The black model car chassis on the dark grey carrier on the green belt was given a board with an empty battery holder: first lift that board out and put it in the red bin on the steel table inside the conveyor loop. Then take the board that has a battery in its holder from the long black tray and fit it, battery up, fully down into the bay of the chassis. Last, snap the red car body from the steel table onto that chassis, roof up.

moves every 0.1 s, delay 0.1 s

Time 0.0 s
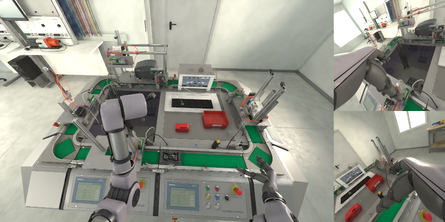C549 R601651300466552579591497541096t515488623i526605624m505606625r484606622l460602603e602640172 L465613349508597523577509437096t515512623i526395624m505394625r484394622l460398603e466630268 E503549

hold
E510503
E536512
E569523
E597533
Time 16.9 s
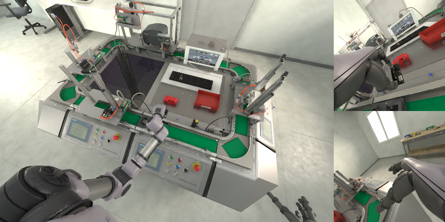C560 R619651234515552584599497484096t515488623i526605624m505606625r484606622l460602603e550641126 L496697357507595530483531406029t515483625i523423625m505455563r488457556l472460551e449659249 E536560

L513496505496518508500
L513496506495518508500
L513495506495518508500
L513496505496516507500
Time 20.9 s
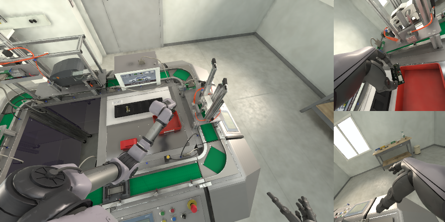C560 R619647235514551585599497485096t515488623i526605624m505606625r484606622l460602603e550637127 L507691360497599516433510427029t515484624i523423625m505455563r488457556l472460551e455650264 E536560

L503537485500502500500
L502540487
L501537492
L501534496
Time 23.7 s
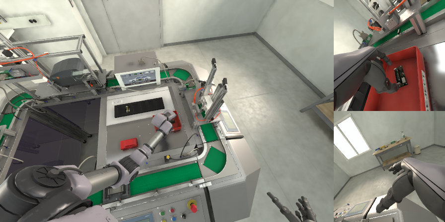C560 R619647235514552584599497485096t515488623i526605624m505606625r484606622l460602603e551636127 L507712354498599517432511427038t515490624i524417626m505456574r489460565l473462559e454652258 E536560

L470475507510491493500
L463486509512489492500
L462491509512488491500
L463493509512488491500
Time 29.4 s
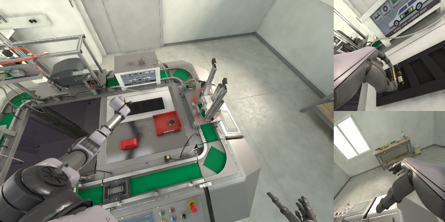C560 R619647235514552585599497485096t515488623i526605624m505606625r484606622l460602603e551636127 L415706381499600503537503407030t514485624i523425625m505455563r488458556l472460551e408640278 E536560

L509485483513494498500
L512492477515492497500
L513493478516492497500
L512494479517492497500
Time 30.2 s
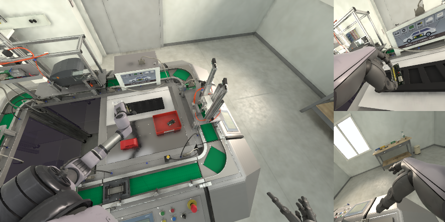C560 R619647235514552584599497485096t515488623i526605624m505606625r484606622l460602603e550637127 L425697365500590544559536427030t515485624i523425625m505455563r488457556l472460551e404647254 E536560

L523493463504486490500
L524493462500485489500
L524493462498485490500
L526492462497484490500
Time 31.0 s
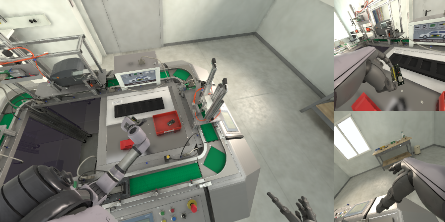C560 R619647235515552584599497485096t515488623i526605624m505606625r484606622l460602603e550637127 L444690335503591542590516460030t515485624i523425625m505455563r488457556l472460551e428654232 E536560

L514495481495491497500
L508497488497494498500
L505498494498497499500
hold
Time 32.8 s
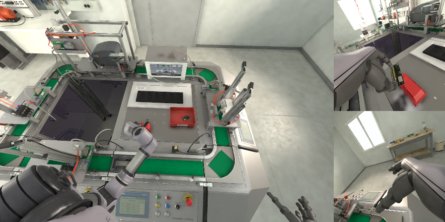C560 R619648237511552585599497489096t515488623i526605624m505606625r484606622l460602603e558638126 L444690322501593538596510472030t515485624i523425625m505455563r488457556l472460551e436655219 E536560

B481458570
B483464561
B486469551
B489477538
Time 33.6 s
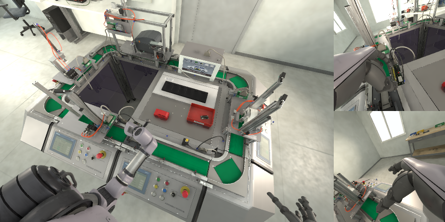C560 R622648237516552584599497484096t515488623i526605624m505606625r484606622l460602603e553637130 L453690332503592538594511467030t515485624i523425625m505455563r488457556l472460551e438655234 E536560

hold
hold
hold
L498502495497499500500
L496505490492497500500
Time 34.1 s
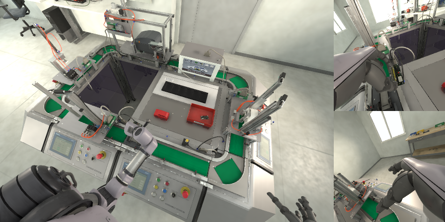C560 R616644232515552584599497484096t515488623i526605624m505606625r484606622l460602603e546634124 L446686326503593538594511467030t515485624i523425625m505455563r488457556l472460551e432652228 E536560

L493509483487495501500
L491511480485494501500
L491511478484494501500
L491511479484494501500
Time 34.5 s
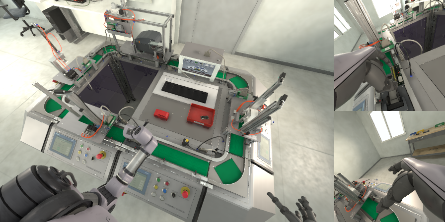C560 R616644232515552584599497484096t515488623i526605624m505606625r484606622l460602603e546634124 L443690320500597523596507472030t515485624i523425625m505455563r488457556l472460551e432652229 E536560

L493510483487495501500
L495509487490496500500
L497507492494498500500
L498506496496499500500
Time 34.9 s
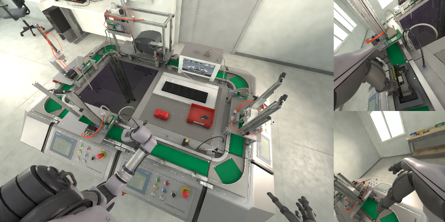C560 R616644232515552584599497484096t515488623i526605624m505606625r484606622l460602603e546634124 L440694311498600503598502478030t515485624i523425625m505455563r488457556l472460551e430652230 E536560

L499507498
L500507500
L500506500
L500506500
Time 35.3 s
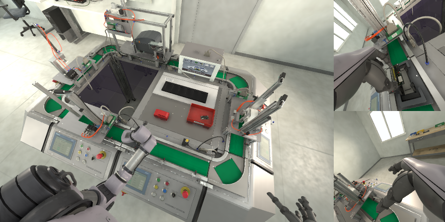C560 R616644232515552584599497484096t515488623i526605624m505606625r484606622l460602603e546634124 L440697310498600501598502479030t515485624i523425625m505455563r488457556l472460551e430652231 E536560

L500506500
L500506500
hold
hold
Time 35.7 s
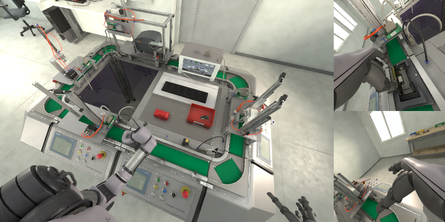C560 R616644232515552584599497484096t515488623i526605624m505606625r484606622l460602603e546634124 L440700310498600501598502479030t515485624i523425625m505455563r488457556l472460551e430652231 E536560

hold
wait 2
Lt504485498
hold
hold
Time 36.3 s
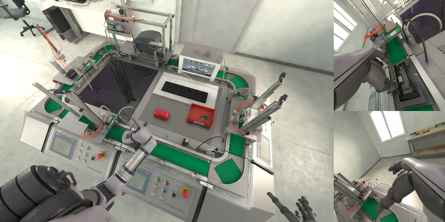C560 R616644232515552584599497484096t515488623i526605624m505606625r484606622l460602603e546634124 L440700310498600501598502479030t516485624i523425625m505455563r488457556l472460551e430652231 E536560

L500509500500500501500
L500518500
L500522500t501485498
L500519501
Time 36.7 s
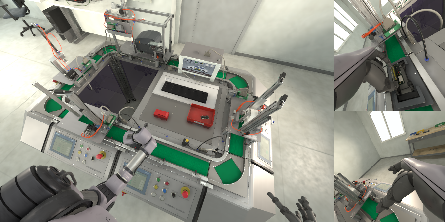C560 R616644232515552584599497484096t515488623i526605624m505606625r484606622l460602603e546634124 L440705310497600501598503479030t516485624i523425625m505455563r488457556l472460551e431652231 E536560

L500517500
L500514500
L500511500
L500507500
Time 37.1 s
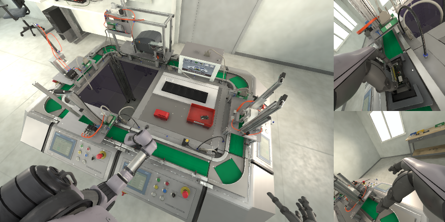C560 R616644232515552584599497484096t515488623i526605624m505606625r484606622l460602603e546634124 L440712310497600501598503479030t515485624i523425625m505455563r488457556l472460551e431652232 E536560

L500505500
L500504500
L500503500
hold
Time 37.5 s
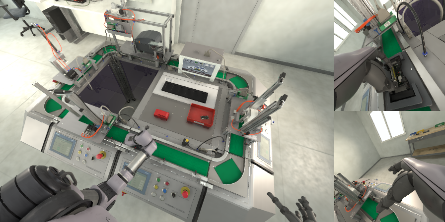C560 R616644232515552584599497484096t515488623i526605624m505606625r484606622l460602603e546634124 L440713310497600501598503479030t515485624i523425625m505455563r488457556l472460551e431652232 E536560

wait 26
Lt501485498
hold
Lt501488498i499511498
L500501499t501495500i500504500
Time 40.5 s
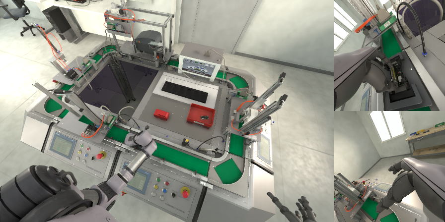C560 R616644232515552584599497484096t515488623i526605624m505606625r484606622l460602603e546634124 L440713310497600501598503479030t515485624i523425625m505455563r488457556l472460551e431652232 E536560

L500500499t501500500i500499500
Lt501501500
Li500499500
L500500500t500501500
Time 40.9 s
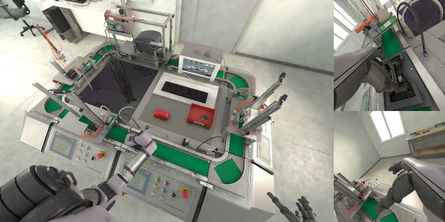C560 R616644232515552584599497484096t515488623i526605624m505606625r484606622l460602603e546634124 L440713310497600501598503479032t515487624i523423625m505455563r488457556l472460551e431652232 E536560

L500499500t500503500i500498500
L500497500i500498500
L500494500
L500488500t500499500i500498500m500501505r500501504l500501503
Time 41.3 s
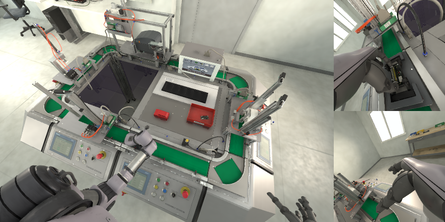C560 R616644232515552584599497484096t515488623i526605624m505606625r484606622l460602603e546634124 L440712310497600501598503479036t515489624i523421625m505455563r488457556l472460551e431652232 E536560

L500483500m500502507r500501505l500501504
L500478501501500500500m500502508r500501506l500501505
L501476502502501501500m500500506r500501505l500501505
L507478507506505503500m500499504r500501505
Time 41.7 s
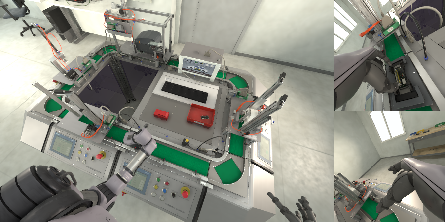C560 R616644232515552584599497484096t515488623i526605624m505606625r484606622l460602603e546634124 L440703311497600502598503478034t515488624i523420625m505457571r489459562l473462557e431652230 E536560

L513485512510510504500m500499503l500501503
L516490515513513505500
L516492516514513505500
L516492517514514505500
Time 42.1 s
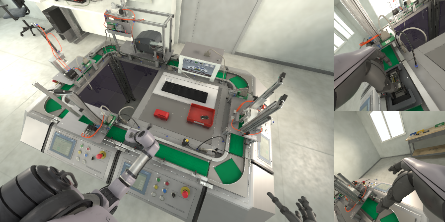C560 R616644232515552584599497484096t515488623i526605624m505606625r484606622l460602603e546634124 L445698316493598517593513466035t515488624i523420625m505456574r489460566l473463559e434652227 E536560

L516493517514514505500
L516494517513514505500
L517495518512515506500
L519495521509516508500
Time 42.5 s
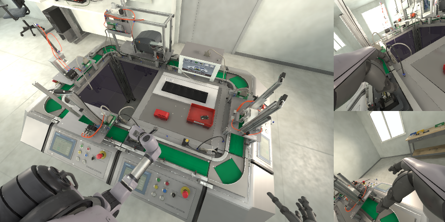C560 R616644232515552584599497484096t515488623i526605624m505606625r484606622l460602603e546634124 L452695325490592538582529450035t515488624i523420625m505456574r489460566l473463560e437651224 E536560

L521497523506517509500
L521498524502516510500
L520499524499515511500
L520500525497516512500
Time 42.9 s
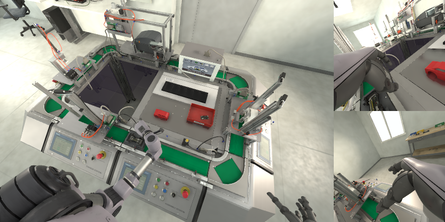C560 R616644232515552584599497484096t515488623i526605624m505606625r484606622l460602603e546634124 L461694335487589544563542435035t515488624i523420625m505456574r489460566l473463560e440652229 E536560

L520500525496516512500
L520500524496515512500
L520500524496515512500
L520502523495515512500
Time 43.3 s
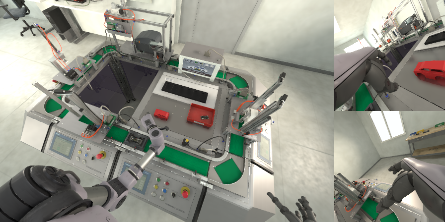C560 R616644232515552584599497484096t515488623i526605624m505606625r484606622l460602603e546634124 L468694344481588543542547422035t515488624i523420625m505456574r489460566l473463560e442652236 E536560

L518504522494515511500
L517505521492514511500
L516506520491514510500
L516508519490513510500
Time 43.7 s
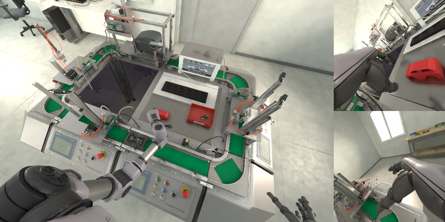C560 R616644232515552584599497484096t515488623i526605624m505606625r484606622l460602603e546634124 L476696354474589538514542410035t515488624i523420625m505456574r489460566l473463560e447651247 E536560

L516509518489513510500
L515508518489513509500
L515509518489513509500
L513508517490512509500
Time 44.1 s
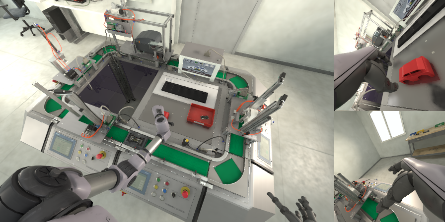C560 R616644232515552584599497484096t515488623i526605624m505606625r484606622l460602603e546634124 L482700361467590529491528404035t515488624i523420625m505456574r489460566l473463560e452649257 E536560

L513507516491511509500
L510506512492509507500
L508505509494506505500
L505503505497504503500
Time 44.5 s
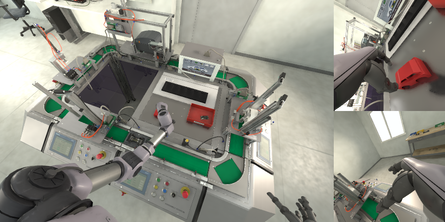C560 R616644232515552584599497484096t515488623i526605624m505606625r484606622l460602603e546634124 L486703366461589523476515404035t515488624i523420625m505456574r489460566l473463560e458645265 E536560

L503501503498502501500
L501501501499501500500
hold
L500500500
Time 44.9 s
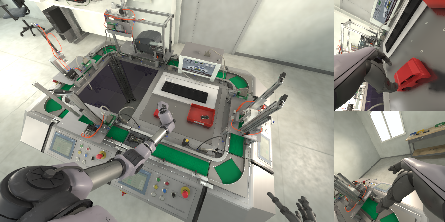C560 R616644232515552584599497484096t515488623i526605624m505606625r484606622l460602603e546634124 L487703367460589523474513404035t515488624i523420625m505456574r489460566l473463560e458645266 E536560

hold
hold
L500507500t500501500i500498500
L500514501t500505500i501495500
L500518501t500508500i501492500
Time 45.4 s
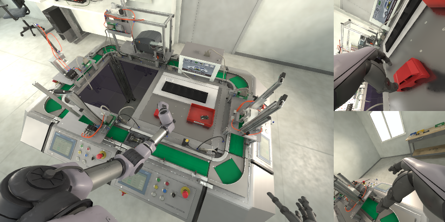C560 R616644232515552584599497484096t515488623i526605624m505606625r484606622l460602603e546634124 L487706367460589523474513404037t515489624i524418625m505456574r489460566l473463560e458644267 E536560

L500517501
L500516500
L500514500
L500513501
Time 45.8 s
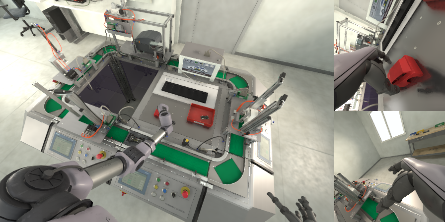C560 R616644232515552584599497484096t515488623i526605624m505606625r484606622l460602603e546634124 L487712368460589523474513404046t515496624i524412625m505456574r489460566l473463560e459643270 E536560

L500513500
L500511500
L500507500
hold
